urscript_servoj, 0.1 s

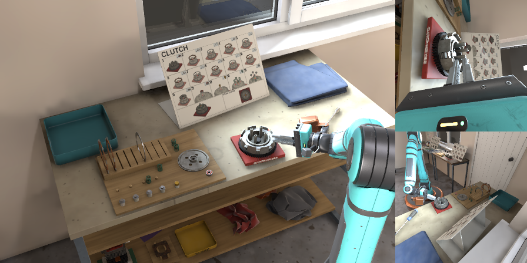R joints 55 -2 136 91 71 -42, 527 -297 78, 92 33 -21, 20 7 98, 9. Camera -161 671 1103, 57 -50 -65, -68 -74 -2
servoj([0.9585, -0.0330, 2.3701, 1.5961, 1.2338, -0.7410])
rq_move(235)

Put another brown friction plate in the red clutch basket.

servoj([0.9736, -0.0862, 2.3433, 1.5516, 1.2375, -0.6612])
rq_move(233)
